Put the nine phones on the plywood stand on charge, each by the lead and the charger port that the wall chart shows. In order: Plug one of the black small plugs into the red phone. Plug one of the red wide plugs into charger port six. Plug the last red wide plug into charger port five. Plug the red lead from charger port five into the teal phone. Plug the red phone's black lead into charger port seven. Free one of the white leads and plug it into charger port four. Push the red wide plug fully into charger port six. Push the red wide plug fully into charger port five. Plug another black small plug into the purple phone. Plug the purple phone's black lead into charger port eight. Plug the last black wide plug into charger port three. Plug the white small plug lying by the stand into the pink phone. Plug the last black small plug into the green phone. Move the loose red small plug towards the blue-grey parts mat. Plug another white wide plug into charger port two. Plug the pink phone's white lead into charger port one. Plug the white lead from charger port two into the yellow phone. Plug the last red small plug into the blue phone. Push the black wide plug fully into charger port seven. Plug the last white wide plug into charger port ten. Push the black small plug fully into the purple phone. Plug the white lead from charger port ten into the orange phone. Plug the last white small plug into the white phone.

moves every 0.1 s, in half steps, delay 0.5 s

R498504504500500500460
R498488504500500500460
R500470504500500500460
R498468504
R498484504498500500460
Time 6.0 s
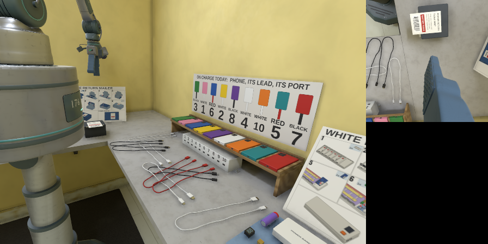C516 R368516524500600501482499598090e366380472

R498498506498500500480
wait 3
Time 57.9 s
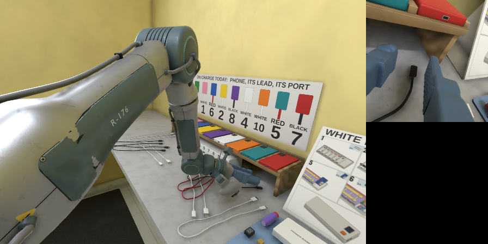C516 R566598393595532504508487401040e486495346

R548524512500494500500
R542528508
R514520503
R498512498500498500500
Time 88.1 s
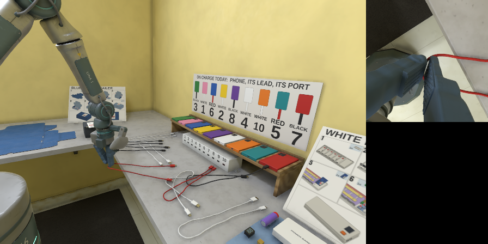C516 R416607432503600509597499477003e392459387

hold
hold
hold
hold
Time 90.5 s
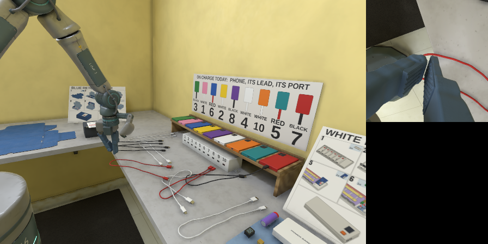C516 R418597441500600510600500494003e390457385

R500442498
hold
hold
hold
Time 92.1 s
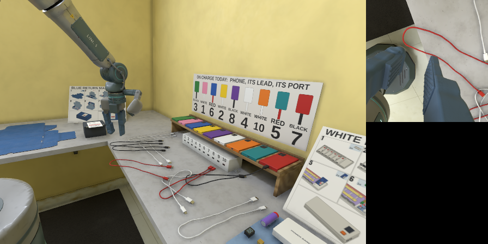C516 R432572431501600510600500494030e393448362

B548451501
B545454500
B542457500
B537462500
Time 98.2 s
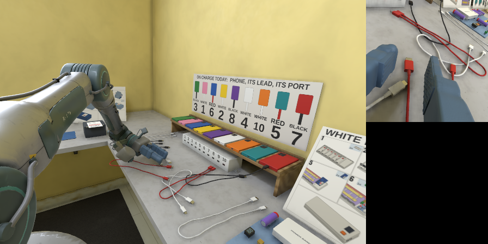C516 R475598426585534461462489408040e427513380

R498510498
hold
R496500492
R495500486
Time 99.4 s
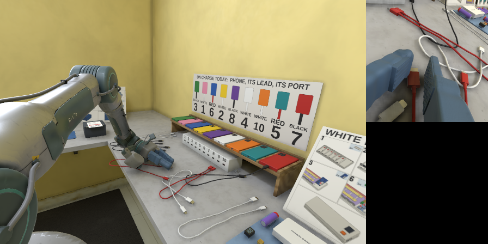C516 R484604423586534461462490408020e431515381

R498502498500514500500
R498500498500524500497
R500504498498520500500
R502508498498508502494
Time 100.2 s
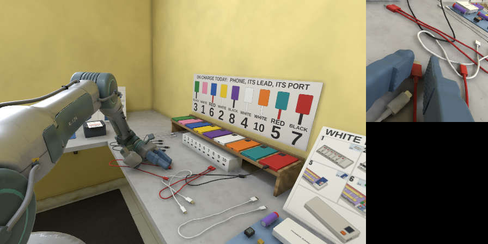C516 R482604424582534454455491411019e432520382

R500482494
R498472496
R498478498
R498490498
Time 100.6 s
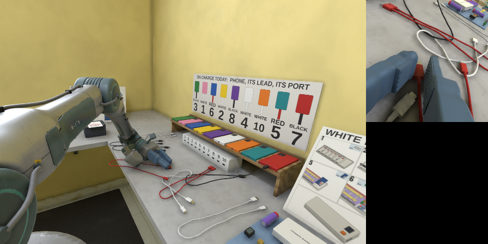C516 R482604425580534451451490413014e433522382

hold
R498496498
hold
hold
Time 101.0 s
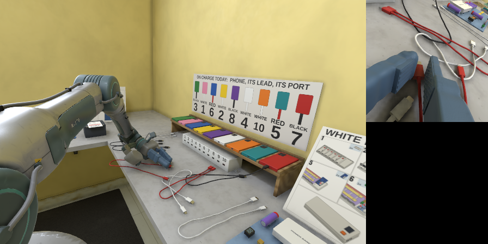C516 R482602424580534451452490413014e433520382

hold
R498496496
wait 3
R532490499500492500493
R564486501500484500500
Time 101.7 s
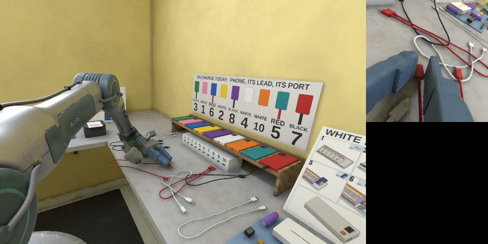C516 R482601424580534451451490413014e433519382

R584484502500474502500
R582486508500466502500
R581486514500462500500
R581488519500460500500
R579490525498460500500
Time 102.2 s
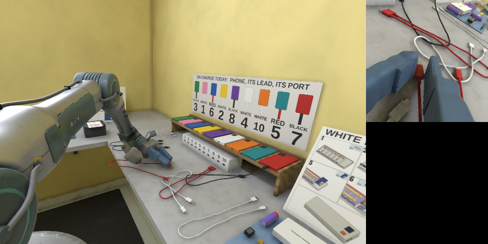C516 R484600424581534453453489412014e433518382

R571490535498462500500
R542490552500462500500
R511490569500460500500
R491498578500460500500
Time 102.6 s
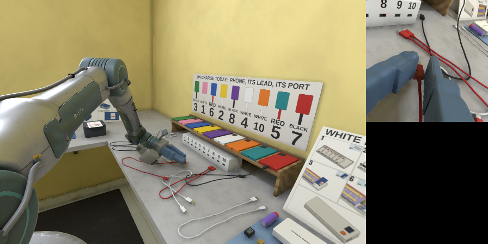C516 R502598426589534471473489404013e441508379

R491506578500462500500
R507514560500472500500
R522516537500480500500
R519512517
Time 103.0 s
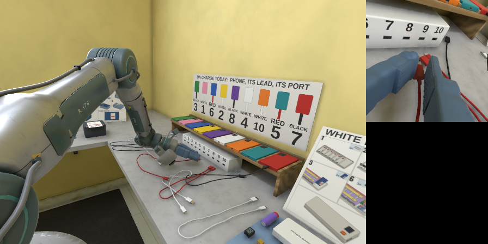C516 R516597434594534495499488401013e448502376

R508502504
hold
hold
R510492500500502500500
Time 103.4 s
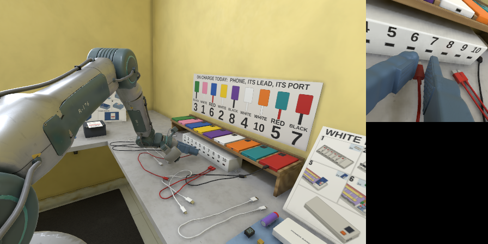C516 R516598449592534518523487404013e448503376

R520490505498502498500
R518490505
R508494502
R504494502
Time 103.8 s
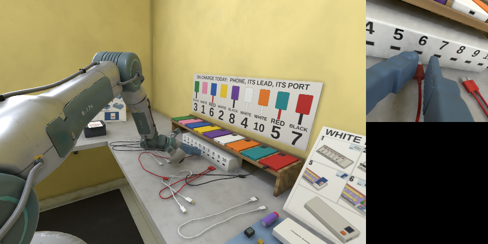C516 R518600451591534522528487405013e450505376

R504496500
R504498500
R504496500
R506496502
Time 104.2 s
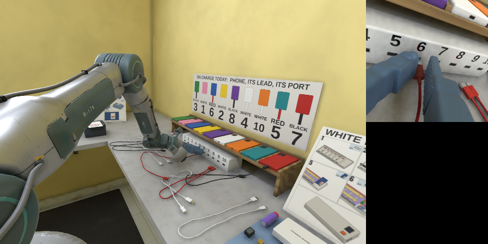C516 R521599452592534521527486405013e452506377

R506496502
R508496502
R510496502
R512496505
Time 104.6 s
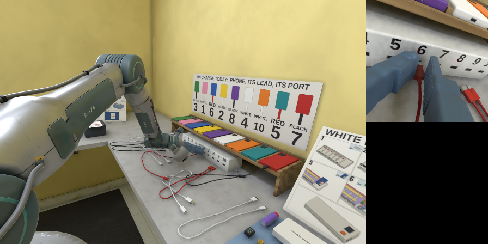C516 R522599453592533521527486405013e452506377

R512496505502502498500
R514494505
R514494505
R510494502
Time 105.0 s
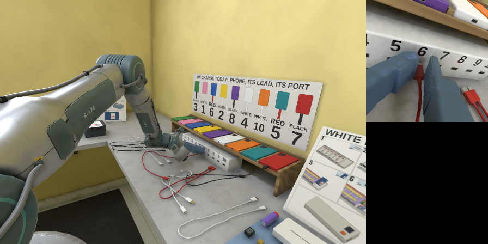C516 R523599454592534521527486405013e453507377

hold
hold
R504496498502500498510
R502496496502500498505
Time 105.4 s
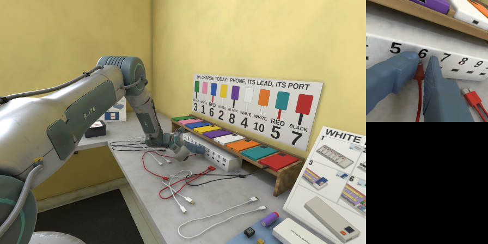C516 R524599454592534520526486404013e453508377

hold
R500494496
R494492496
R486486495
R476470493
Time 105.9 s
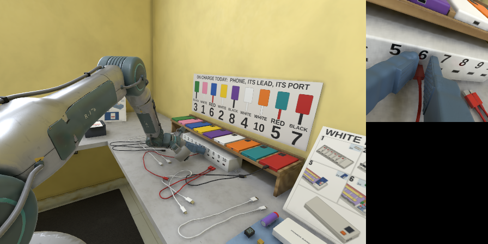C516 R524599454592534521526487404013e453508377

R473458485500500500522
R486468455500492502500
R501486424500484502500
R512494404502478502500
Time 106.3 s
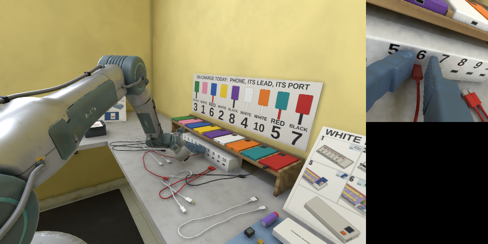C516 R524598454592533521526487404018e453507377

R512496402502476502500
R512500404502476502500
R514506413502476502500
R519518439502482502500
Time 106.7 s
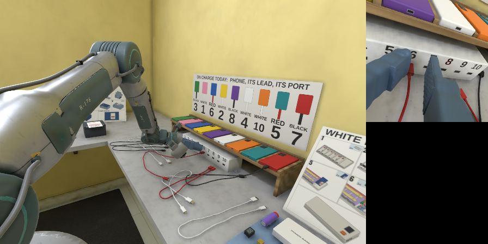C516 R520592448591534524530487406032e451499374

R521528469500488500500
R514522491
hold
hold
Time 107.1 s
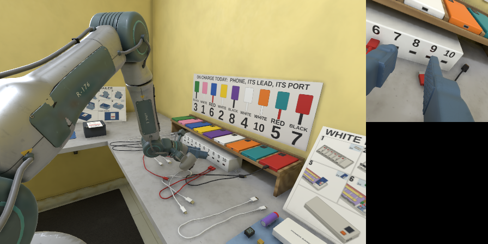C516 R523592429585534541546489412040e457485365

hold
R508502508500486500484
R515506521500474500500
R521508523500468500500
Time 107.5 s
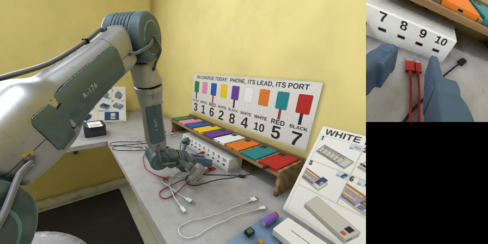C516 R527597423581534547553489416040e464485363

R517506525500466500500
R517506525500466500500
R517506525500466500500
R517506525500466500500
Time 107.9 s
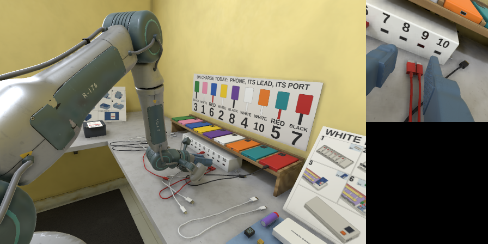C516 R528597424578534552558489419040e465485362

R515506521498470500500
R507510512498480498500
R502512504
R496510500
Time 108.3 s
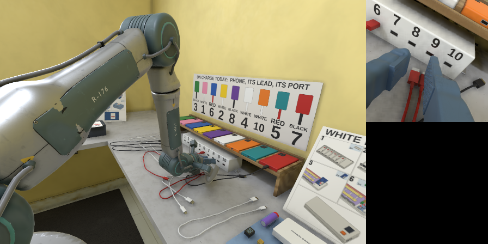C516 R532599430565534568575489435024e475487359

R496502500
R488498507502500502500
R479496513
R476498499
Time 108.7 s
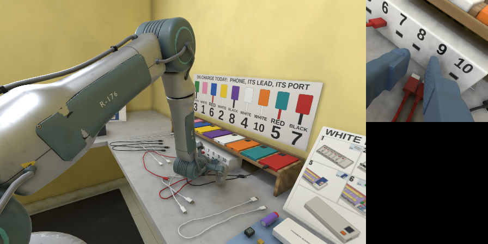C516 R535602434552535578585487449024e483490356

R479498481
R489500478
R497506486
R500510492
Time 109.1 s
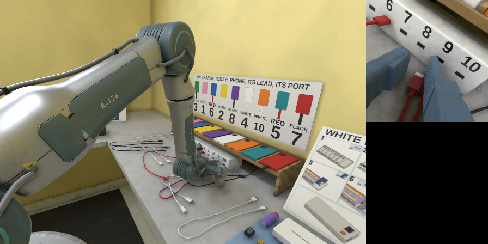C516 R533603435552535578585489449024e483491357

R500512494
hold
hold
hold
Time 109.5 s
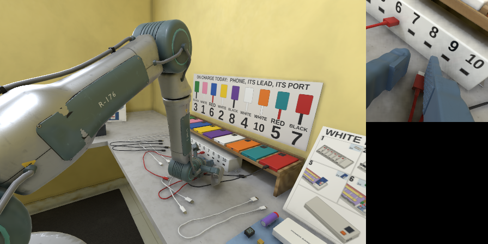C516 R530603434551534579585489449024e482490358

hold
hold
R498508492496500502506
R498504490496500502516
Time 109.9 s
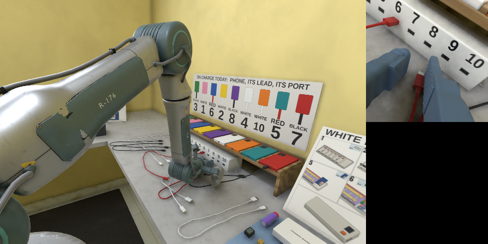C516 R530603434552533579585489449024e482491358

R495492474496494500500
R492478454496488498500
R490466442498486496500
R490462448498486496500
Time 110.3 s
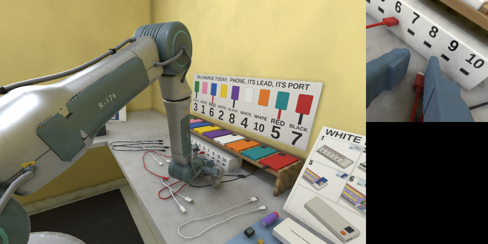C516 R530603434552533579585489449024e482491358

R491476468500490498500
hold
hold
R500496498
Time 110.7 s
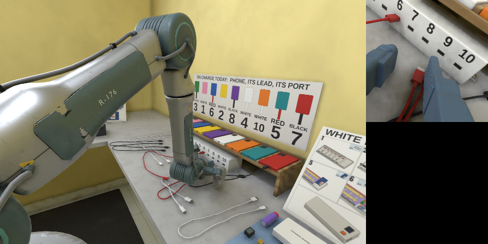C516 R529600428548535581588487454040e484488355

hold
hold
R502500504500516502490
R504502508500530506476
